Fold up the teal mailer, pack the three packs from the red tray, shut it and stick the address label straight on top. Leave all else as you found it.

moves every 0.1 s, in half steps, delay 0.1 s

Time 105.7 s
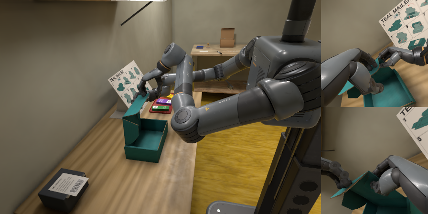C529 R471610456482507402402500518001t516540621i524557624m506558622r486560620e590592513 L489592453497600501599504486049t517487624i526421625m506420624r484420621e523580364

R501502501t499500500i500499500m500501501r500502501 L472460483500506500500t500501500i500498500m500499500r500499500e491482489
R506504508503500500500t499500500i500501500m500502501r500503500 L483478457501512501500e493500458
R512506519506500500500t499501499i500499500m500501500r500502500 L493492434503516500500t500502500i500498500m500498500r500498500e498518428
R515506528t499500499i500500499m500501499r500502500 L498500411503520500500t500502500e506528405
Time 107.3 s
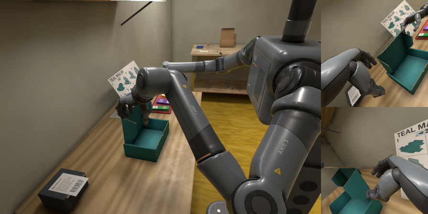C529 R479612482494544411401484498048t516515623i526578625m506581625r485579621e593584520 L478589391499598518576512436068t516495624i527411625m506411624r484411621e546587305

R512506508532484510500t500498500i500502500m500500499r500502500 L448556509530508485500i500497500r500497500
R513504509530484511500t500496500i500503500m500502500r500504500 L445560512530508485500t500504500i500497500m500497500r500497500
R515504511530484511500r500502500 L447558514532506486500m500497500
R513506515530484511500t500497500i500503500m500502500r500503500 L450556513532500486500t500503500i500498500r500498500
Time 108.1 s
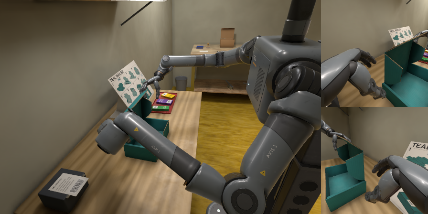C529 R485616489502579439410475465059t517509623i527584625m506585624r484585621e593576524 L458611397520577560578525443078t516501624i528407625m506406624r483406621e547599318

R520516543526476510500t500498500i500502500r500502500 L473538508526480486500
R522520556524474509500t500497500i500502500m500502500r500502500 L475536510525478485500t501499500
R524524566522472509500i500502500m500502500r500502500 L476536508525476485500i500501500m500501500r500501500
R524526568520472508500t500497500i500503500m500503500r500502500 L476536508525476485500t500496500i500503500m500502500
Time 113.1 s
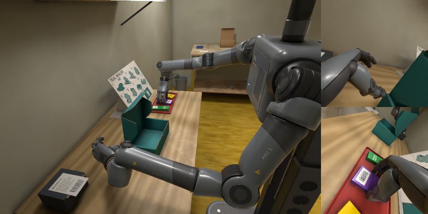C529 R504651542500600500468500405052t517512624i527581625m506581625r484580621e572575515 L446627402507541591597519484075t517499624i528408625m506408624r483407621e553610333

Ri500493499m500495499r500498500
R500494500
R500462500
R500432497500502500500t500511499
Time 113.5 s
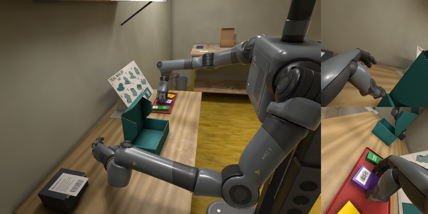C529 R504650542500600500468500405051t517513624i527581624m506580624r484580621e573575515 L446627402507541591597519484075t517499624i528408625m506408624r483407621e553610333

R505432486500508500500e565482541
R507448469500514500500
R508466444500524500500
R508478426500532500500
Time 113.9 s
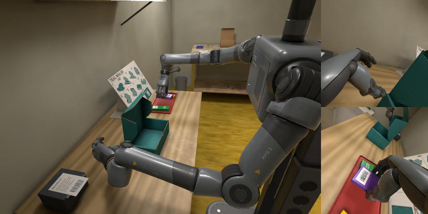C529 R504637538500600500461500408051t517513624i527580624m506580624r484580621e586572523 L446627402507541591597519484075t517499624i528408625m506408624r483407621e553610333

R509482413500534500500
R509484410499536501500
R510484409499538501500e560466517
R510486409500538500500
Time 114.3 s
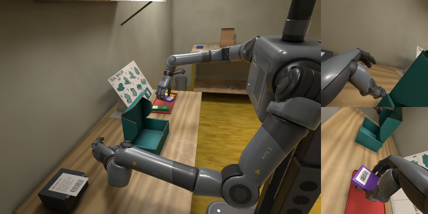C529 R507633519500600500438501422051t517513624i527580624m506580624r484580621e603569529 L446627402507541591597519484075t517499624i528408625m506408624r483407621e553610333

R510486409500538500500
R512488408499538501500
R510486409499538501500
R512486408497538500500
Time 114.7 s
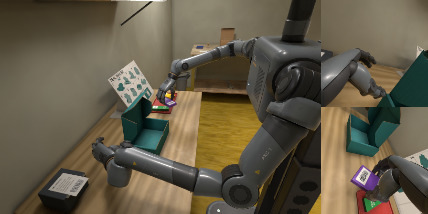C529 R509631500500600501419501442051t517513624i527580624m506580624r484580621e612562531 L446627402507541591597519484075t517499624i528408625m506408624r483407621e553610333

R509488410497538500500
R506488411499538501500
R502490415500538500500
R497492418500538500500
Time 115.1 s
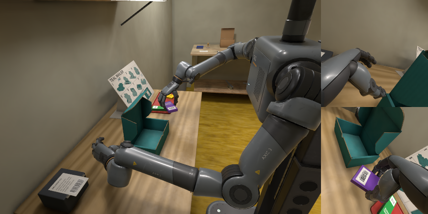C529 R511628481501600500406500466051t517513624i527580624m506580624r484580621e614566530 L446627402507541591597519484075t517499624i528408625m506408624r483407621e553610333

R490494423500540500500
R486494424499540501500
R483496427500538503500
R480498430501536501500
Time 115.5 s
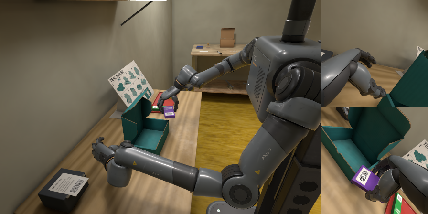C529 R509627464500600499400500494051t517513624i527580624m506580624r484580621e606583523 L446627402507541591597519484075t517499624i528408625m506408624r483407621e553610333

R477500427500538500500
R473502429500536500500
R460502431500528500500
R445504433500520500500
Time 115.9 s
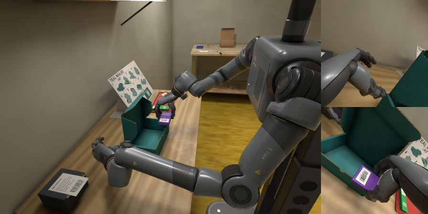C529 R504627449500600500402500521051t517513624i527580624m506580624r484580621e592596511 L446627402507541591597519484075t517499624i528408625m506408624r483407621e553610333

R428508436500512500500
R423510445
R449506467
hold
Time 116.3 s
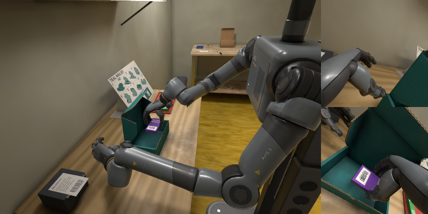C529 R489628436500600500404500529051t517513624i527580624m506580624r484580621e575600496 L446627402507541591597519484075t517499624i528408625m506408624r483407621e553610333

hold
hold
R501500501
hold
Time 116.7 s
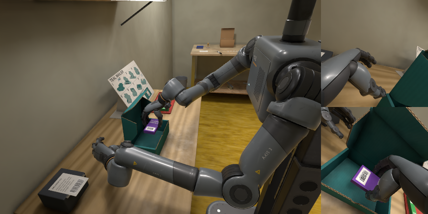C529 R489628436500600500404500528051t517513624i527580624m506580624r484580621e573599494 L446627402507541591597519484075t517499624i528408625m506408624r483407621e553610333

R490512502
R478534507500498500500
R476552508
R486562506e506506497 L500500500
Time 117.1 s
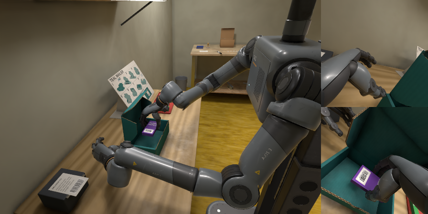C529 R486633436500600500404500528051t517513624i527580624m506580624r484580621e573600494 L446627402507541591597519484075t517499624i528408625m506408624r483407621e553610333

R496566502e510508498
R500566500
R501556499
R503540500
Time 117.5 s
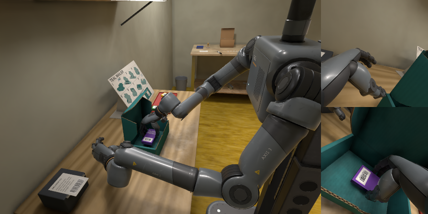C529 R484646437500600500404500527051t517513624i527580624m506580624r484580621e575601493 L446627402507541591597519484075t517499624i528408625m506408624r483407621e553610333

R501520501t500506500i500497500m500498500r500499500
Rt500501500i500499500m500499500r500499500
Rt500499500i500501500m500501500r500501500
R500502500t500499500i500502500m500502500r500502500
Rt500498500i500503500m500503500r500503500
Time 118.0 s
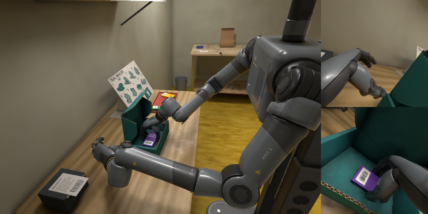C529 R485651437500600500404500527053t517511624i527581624m506581624r484580621e576603492 L446627402507541591597519484075t517499624i528408625m506408624r483407621e553610333

Rt500498500i500503500m500503500r500503500
Rt500494500i500505500m500505500r499507500
Rt500495500
Rt500497500m500503500
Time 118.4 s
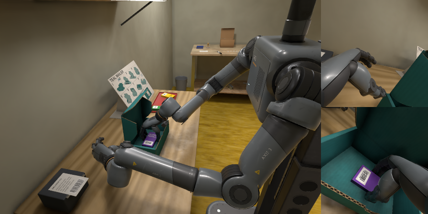C529 R485651437500600500404500527060t517508624i527585624m506585624r484584621e576603492 L446627402507541591597519484075t517499624i528408625m506408624r483407621e553610333

Rr500501500
hold
hold
R503476500
R504432498
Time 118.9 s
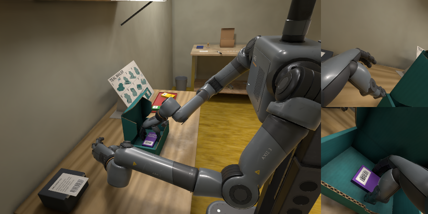C529 R485651437500600500404500527065t516505624i527587624m506588624r484588621e576603492 L446627402507541591597519484075t517499624i528408625m506408624r483407621e553610333

R507402498e484480515
R510400498e481476515
R517422502
R529450507
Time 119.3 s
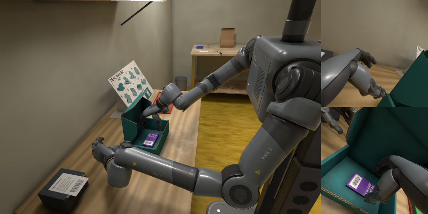C529 R486632436499600500404500527066t516505624i527587624m506588624r484588621e573599494 L446627402507541591597519484075t517499624i528408625m506408624r483407621e553610333

R550476513
R577488519
R583494531501494499500t500499500i500501500m500501500r500501500
R570498542501486499500
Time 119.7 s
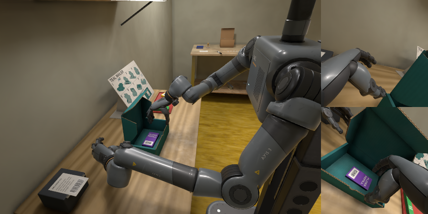C529 R497627439500600499404500527066t516505624i527587624m506588624r484588621e579600499 L445628402507540591597519484075t517499624i528408625m506408624r483407621e553610333

R548500555503476500500t500498500i500502500m500502500r500502500e568472565
R531502564503468500500m500502500e568456571
R523500570503464500500t500498500i500503500m500503500r500502500e568446568
R520500573504462501500i500502500m500502500e571438562
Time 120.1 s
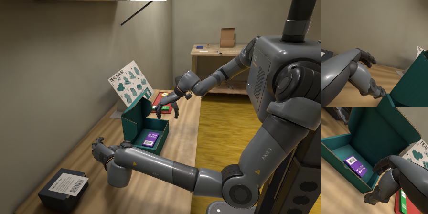C529 R509627452499600501400499508069t516504624i527589625m506590624r484590621e594595513 L446627402507541591597519484075t517499624i528408625m506408624r483407621e553610333

R519500577504462501500t500498500i500502500m500502500r500502500e569426558
R519502586504462501500
R515506596503464500500
R509510603503468500500
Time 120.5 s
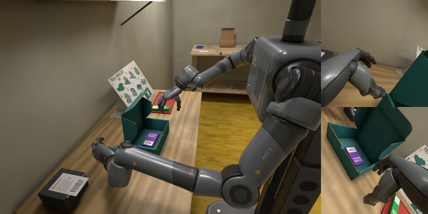C529 R513627470497600504402498479073t516502624i528591625m506592624r483592621e609579525 L446627402507541591597519484075t517499624i528408625m506408624r483407621e553610333

R503510606501472501500
R502510608501476501500
R502510608503476500500
R500510606503476500500
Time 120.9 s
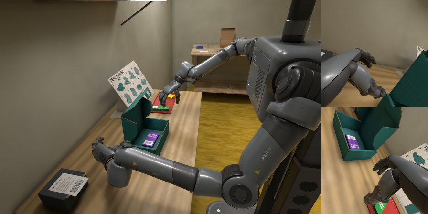C529 R513629493496600505408498460073t516502624i528592625m506592624r483592621e618560531 L446627402507541591597519484075t517499624i528408625m506408624r483407621e553610333

R500510609503476500500
R502512608501476501500
R502512608501476501500
R502512605503476500500
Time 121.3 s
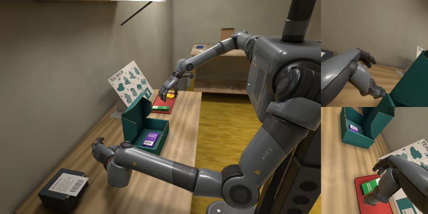C529 R513632516494600506417498445073t516502624i528592625m506592624r483592621e617550532 L446627402507541591597519484075t517499624i528408625m506408624r483407621e553610333

R503510606503476500500
R502510605503476500500
R503512606503476500500
R502512608503476500500
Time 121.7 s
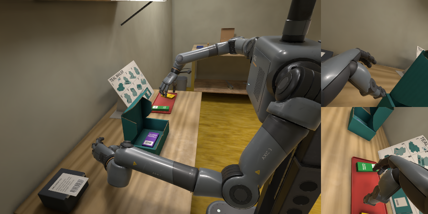C529 R513634540492600506428499431073t516502624i528592625m506592624r483592621e613558531 L446627402507541591597519484075t517499624i528408625m506408624r483407621e553610333

R503512603503478500500
R502512592504480501500
R501510582504482501500
R502506551503488500500
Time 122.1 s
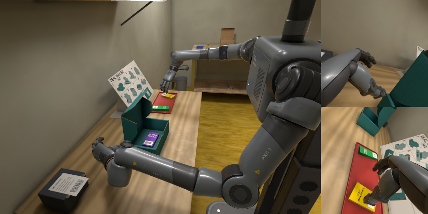C529 R513637560490599506440499420073t516502624i528592625m506592624r483592621e600567529 L446627402507541591597519484075t517499624i528408625m506408624r483407621e553610333

R502502518
hold
R501498501
R501504501
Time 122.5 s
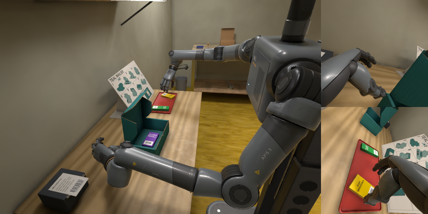C529 R513637565490599506443500418073t516502624i528592625m506592624r483592621e591568526 L446627402507541591597519484075t517499624i528408625m506408624r483407621e553610333

R500528503
R502556504t501501500i500499500m500499500r500499500
R502566504
R500556503
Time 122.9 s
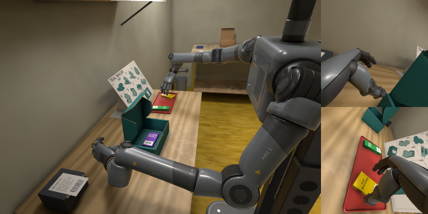C529 R513645565490599507443500418073t517502624i528591625m506592624r483592621e588571525 L446627402507541591597519484075t517499624i528408625m506408624r483407621e553610333

R500532500
hold
hold
Rt500502500i500497500m500498500r500498500
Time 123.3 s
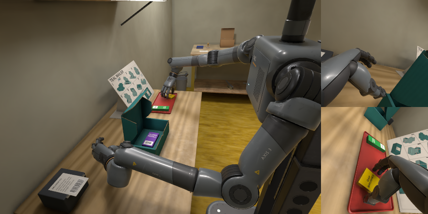C529 R513651565490599507443500418072t517503624i528591625m506591624r483591621e581573521 L446627402507541591597519484075t517499624i528408625m506408624r483407621e553610333

Rt500505500i499494500m500495500r500495500
Rm500495500
Rt500504500i499494500m500495500r500495500
Rt500504500i499494500m500495500r500495500
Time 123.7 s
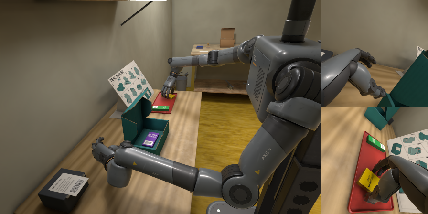C529 R513651566490599507443500418062t517507624i527585625m506586624r484587621e582573521 L446627402507541591597519484075t517499624i528408625m506408624r483407621e553610333

Rt500504500m500495500r500495500
Rt500504500i500495500m500495500r500495500
Rt500504500i500495500m500495500r500495500
Rt500504500i500495500m500495500r500495500
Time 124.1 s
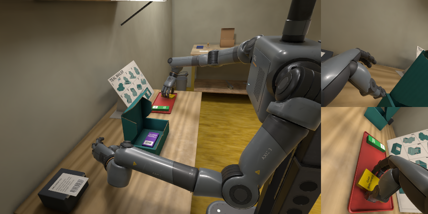C529 R513651566490599507443500418052t517511624i526579625m506580624r484581621e582573521 L446627402507541591597519484075t517499624i528408625m506408624r483407621e553610333

Rt500499500i500500501m500495500r500495500
Rt499500500i500499500m500501500r501494500
Rt500505500i500498500m500500499
Rt500511499i500495499m500499499
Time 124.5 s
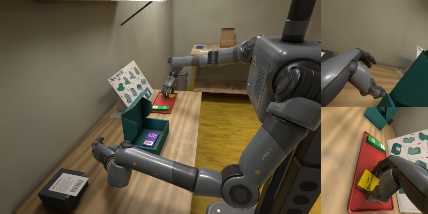C529 R513651566490599507443500418050t517510624i526578625m506577625r485575621e582573521 L446627402507541591597519484075t517499624i528408625m506408624r483407621e553610333

Rt501513499i500494499m500497500
Rt501511499m500497500r500497499
Rt501512499i499492499m500495500
R500496500
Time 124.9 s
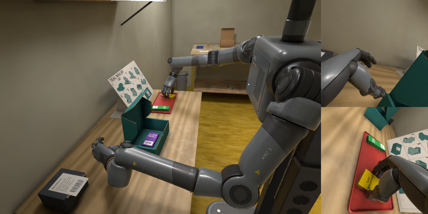C529 R513651566490599507443500418047t517513624i526577625m506577624r485573621e582573521 L446627402507541591597519484075t517499624i528408625m506408624r483407621e553610333

R500466500500502500500e539486520
R500434497r500499500e565472533
R504430484500504500500
R501446466500508500500
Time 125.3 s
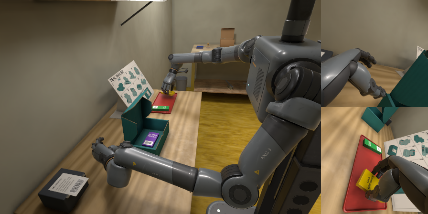C529 R513642565490599508442501419047t517513624i526576625m506577625r485571620e589570525 L446628402507541591597519484075t517499624i528408625m506408624r483407621e553610333

R499466439500516500500
R496478415500522500500
R497484397500524500500
R497486388499526501500e558442510
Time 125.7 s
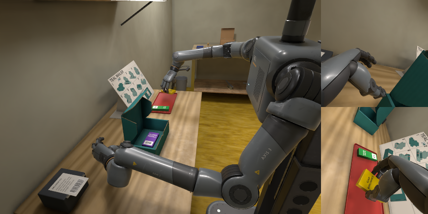C529 R513635551492599509431501427047t517513624i526576625m506577625r485571621e606564530 L446627402507541591597519484075t517499624i528408625m506408624r483407621e553610333

R498488387499528501500e543438507
R497488388499528501500
R497490388500526500500
R497488385500528500500
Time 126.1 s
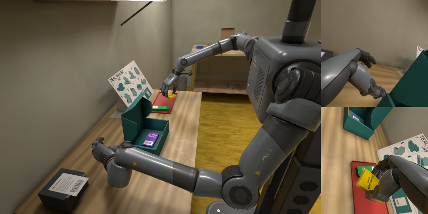C529 R513633527494599511418501443047t517513624i526576625m506577625r485571621e616552532 L446627402507541591597519484075t517499624i528408625m506408624r483407621e553610333

R497488385499528501500
R497488385497528503500
R497488388499528501500
R495486390499530501500e494576495
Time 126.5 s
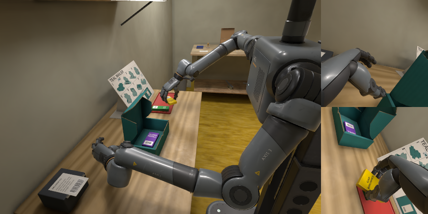C529 R513630503496599512408501460047t517513624i526576625m506577625r485571621e617550532 L446627402507541591597519484075t517499624i528408625m506408624r483407621e553610333

R494488391499530501500
R493490393500532503500
R488492391501534501500
R483492395500536500500
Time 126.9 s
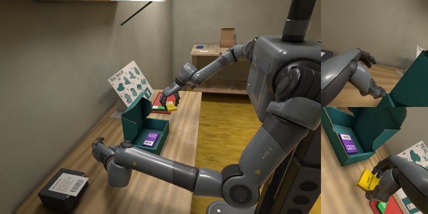C529 R512628479498599512402500482047t517513624i526576625m506577625r485571621e613569529 L446627402507541591597519484075t517499624i528408625m506408624r483407621e553610333

R479496399500538500500
R475498406500538500500
R472500409500538500500
R469500409500536500500
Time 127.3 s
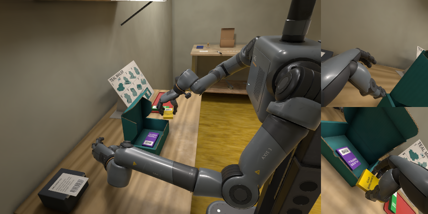C529 R507627458501599512401500510047t517513624i526576625m506577625r485571621e596590517 L446627402507541591597519484075t517499624i528408625m506408624r483407621e553610333

R457504414500526500500e408532420
R440506423500516500500
R425508428500508500500
R422510434
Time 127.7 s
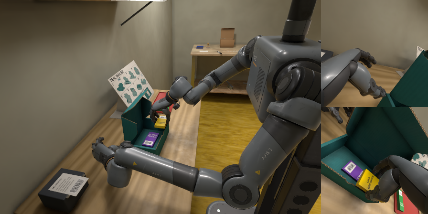C529 R497628440504599512404500528047t517513624i526576625m506577625r485571621e576598500 L446627402507541591597519484075t517499624i528408625m506408624r483407621e553610333

R449506458
R481502485
hold
hold
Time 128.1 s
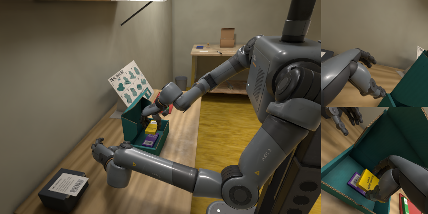C529 R488629432504599512404500528047t517513624i526576625m506577625r485571621e566597489 L445628401507541591597519484075t517499624i528408625m506408624r483407621e553610333

hold
hold
hold
R499500501
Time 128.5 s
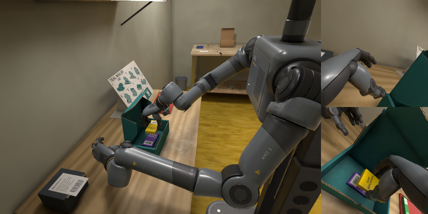C529 R488629433504599512404500528047t517513624i526576625m506577625r485571621e567597490 L446627402507541591597519484075t517499624i528408625m506408624r483407621e553610333

hold
hold
hold
hold
R482524505t502512499i499493499m500496498r500499500
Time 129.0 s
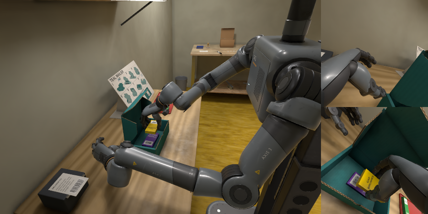C529 R488629433504599512404500528047t517513624i526576625m506577625r485571621e567597490 L446627402507541591597519484075t517499624i528408625m506408624r483407621e553610333

R468552511
R475572510
R490576505e508510494
R500562500e508508497
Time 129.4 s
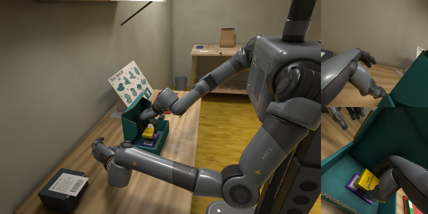C529 R483638434504599512404500528046t517513624i526576625m506576624r485570621e567598488 L446627402507541591597519484075t517499624i528408625m506408624r483407621e553610333

R503540500t501509499i500495499
R501518499t500503500i500498500m500499500
Rt500499500i500501500m500501500r500501500
Rt500499500i500501500m500502500r500502500
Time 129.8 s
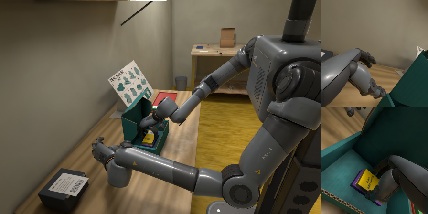C529 R483647434503599512404500528047t517512624i526576625m506576624r485570620e568599488 L446627402507541591597519484075t517499624i528408625m506408624r483407621e553610333

Rt500498500i500502500m500502500r500503501
Rt500498500i500503500m500503500r500504501
Rt500495500i501507500m500506500r499510501
Ri501508500m500507501r499513502
